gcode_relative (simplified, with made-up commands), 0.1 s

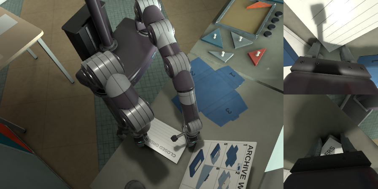R 227 -257 16, 0 0 -100, -67 74 0, 61. L 452 -131 12, 0 0 -100, -68 73 0, 61. Base. Camera 475 -443 1029, -33 37 -87, 86 51 -11

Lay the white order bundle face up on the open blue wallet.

T1 G91 G1 X0.0 Y0.0 Z0.0 A0.0 B0.0 C0.0 S61.1
T2 G91 G1 X0.0 Y-0.5 Z0.1 A0.0 B0.0 C0.0 S61.0
